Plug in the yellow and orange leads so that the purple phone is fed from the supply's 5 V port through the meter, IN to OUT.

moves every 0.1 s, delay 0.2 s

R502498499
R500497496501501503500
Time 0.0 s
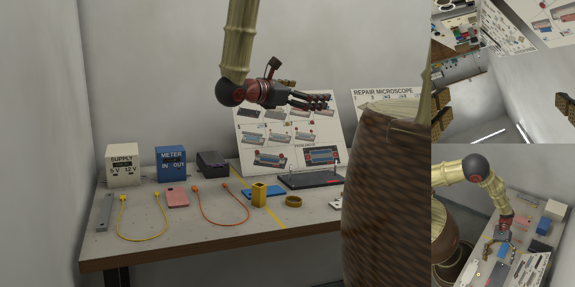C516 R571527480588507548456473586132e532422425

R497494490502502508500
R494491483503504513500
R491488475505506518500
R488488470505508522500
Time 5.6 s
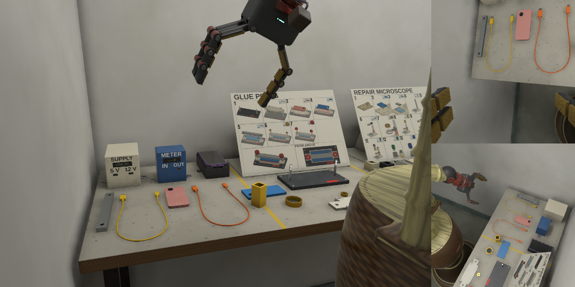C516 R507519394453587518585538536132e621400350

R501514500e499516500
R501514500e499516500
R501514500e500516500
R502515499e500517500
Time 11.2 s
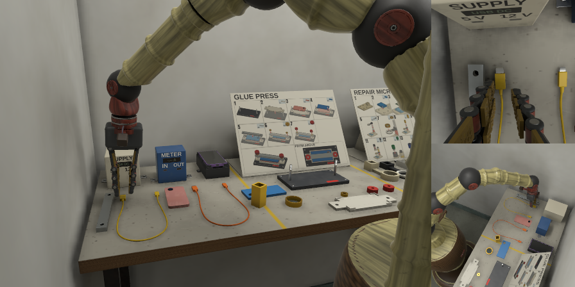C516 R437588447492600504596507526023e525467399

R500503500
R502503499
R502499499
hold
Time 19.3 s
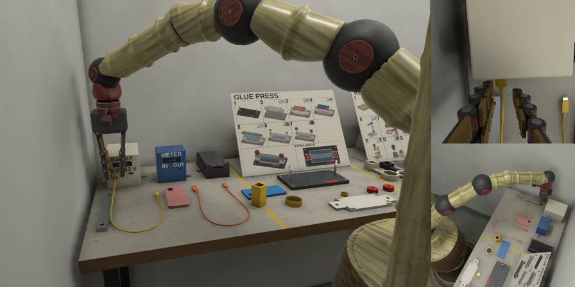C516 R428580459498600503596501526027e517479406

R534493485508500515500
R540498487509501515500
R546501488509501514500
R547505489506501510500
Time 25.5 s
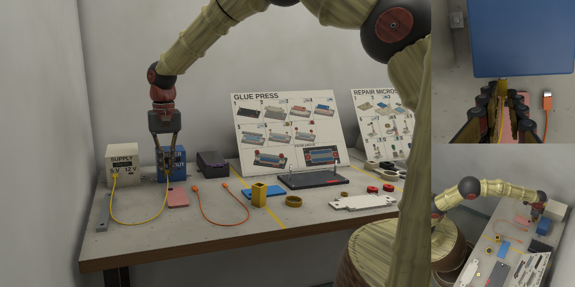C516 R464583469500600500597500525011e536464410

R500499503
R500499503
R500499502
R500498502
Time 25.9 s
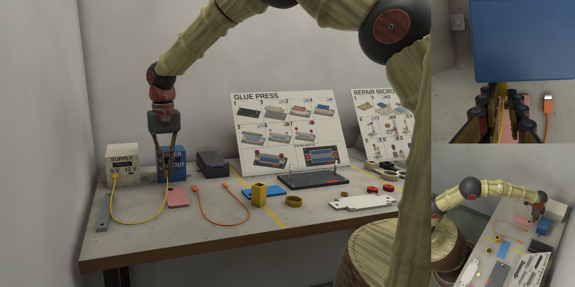C516 R463584470500600500596500526011e535464411

R501498502
R501498503
R501498503
R500498504
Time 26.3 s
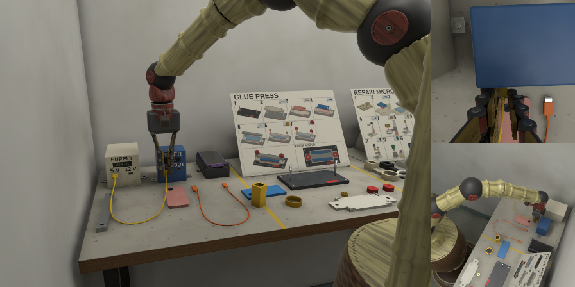C516 R463584471500600500596500526011e535465412

R500498504
R500498505
R499498506
R499498507
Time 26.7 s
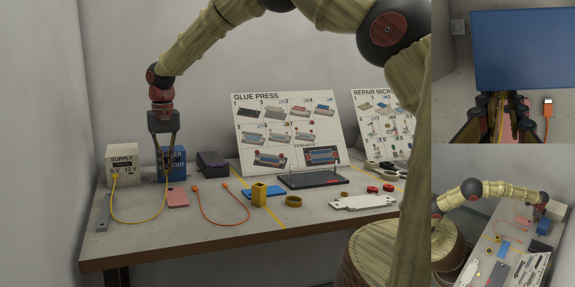C516 R462584471501600499596500526011e534466412

R500498507
R500498506
R501498502
R501498499
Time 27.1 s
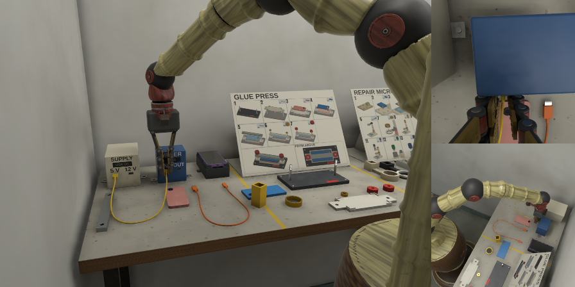C516 R462584473501600499596500526011e534467413

R502497498
R502497497
hold
hold
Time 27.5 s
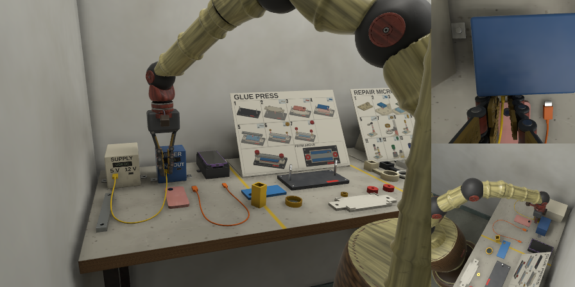C516 R462584473500600500596500526011e534466413

R502497497500500500512
hold
hold
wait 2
R502498499
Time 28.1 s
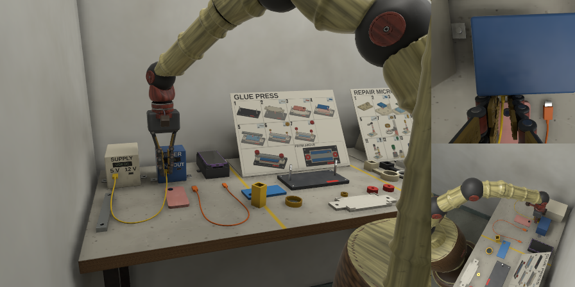C516 R462584473500600500596500526011e535466412

hold
hold
R502493497
R505484492
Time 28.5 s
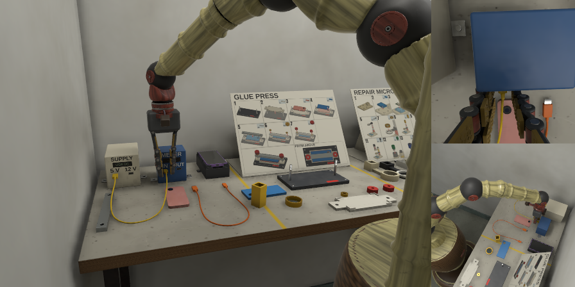C516 R462584472500600500596500526024e535466412

R511478485503500504513
R519480480508500510500
R528484477512500515500
R536490478514499517500
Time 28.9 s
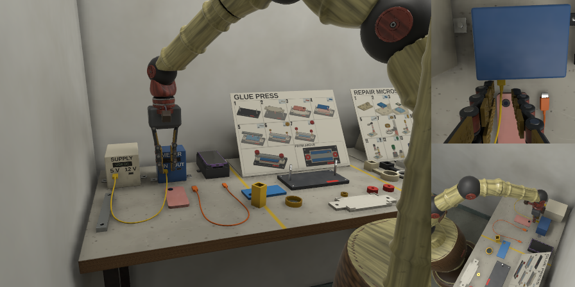C516 R463580470500600501596500526024e538460409

R540497480515499516500e542470470
R541505483511500512500e532481479
R538511487507500507500e522490488
R529516491504500502500e510500497
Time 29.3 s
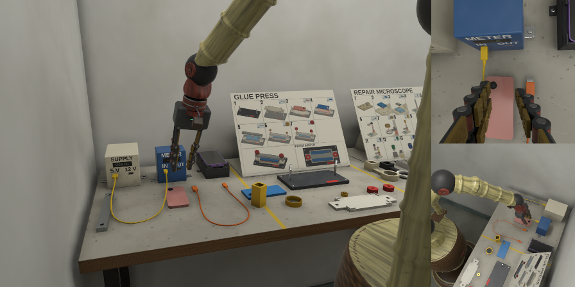C516 R478576460475594521594518529037e558444393

R519516494e501503503
R510509497
hold
hold
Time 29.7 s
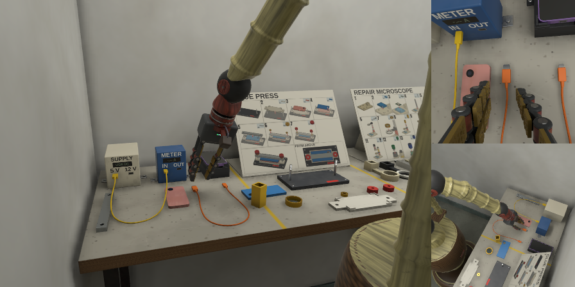C516 R490581456469591528593522531037e564441390

hold
R498501503498500498490
R494503507496500496500
R492506510492500491500
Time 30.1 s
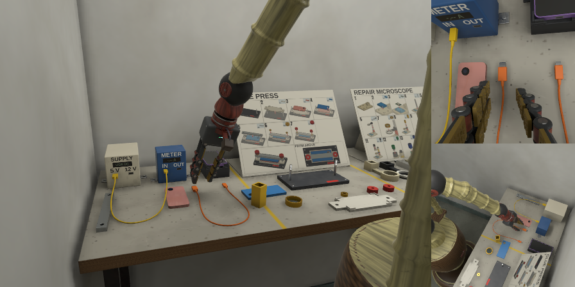C516 R492583456469591528593522530037e564441390

R492507509488501487500
R494508507486501485500
R495509505486501485500
R497511504489500488500
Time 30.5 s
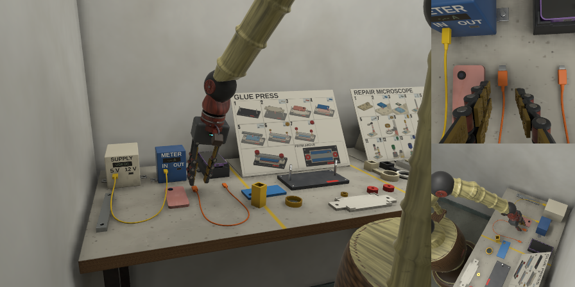C516 R488586460481597517595513528031e557446397

R498513503493500493500
R500512501497500497500
R501509500499500499500
R501505500
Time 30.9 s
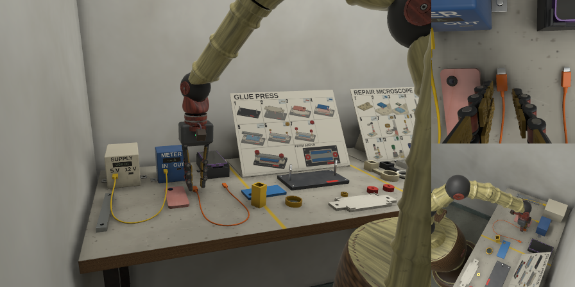C516 R486590462498600502596501527027e547454407

R501502500500500501473
hold
hold
hold
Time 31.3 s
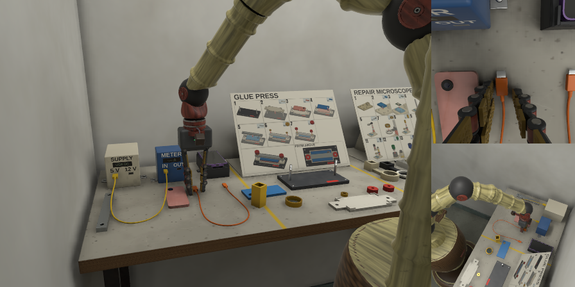C516 R486594462500600500596500527026e545457408

hold
hold
hold
hold
